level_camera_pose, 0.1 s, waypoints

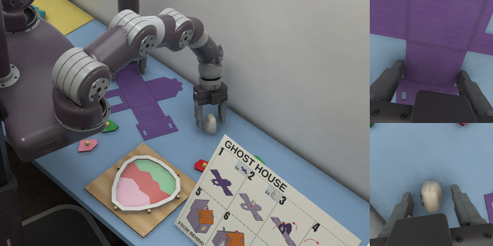R 221 1382 1283, 12 94 -32, -93 0 -36, 66. L -50 1407 1498, 0 100 0, -90 0 -43, 94. Base. Camera 1419, 8 74 67, 99 -10 0
R555846571512594468407500464066 L488852624500600500410500457094 B500500500

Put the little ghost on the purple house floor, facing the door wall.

R556849570512594469407500464066 L488852624499600500410499457094
